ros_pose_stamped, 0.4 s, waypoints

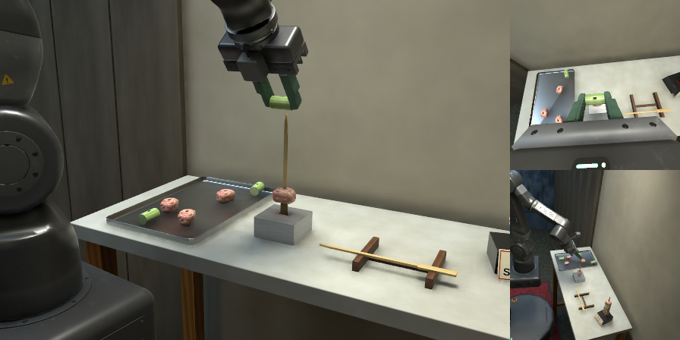R 417 -149 227, 63 7 -78, 11 -99 0, 34. Camera -230 -580 332, 77 57 -27, 60 -80 0
pose: {position: {x: 0.4168, y: -0.1486, z: 0.2272}, orientation: {x: -0.941, y: -0.053, z: -0.334, w: 0.020}}
gripper: {position: 0.0342}

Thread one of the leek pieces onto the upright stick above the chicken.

pose: {position: {x: 0.4314, y: -0.1472, z: 0.2078}, orientation: {x: -0.940, y: -0.052, z: -0.335, w: 0.020}}
gripper: {position: 0.0318}
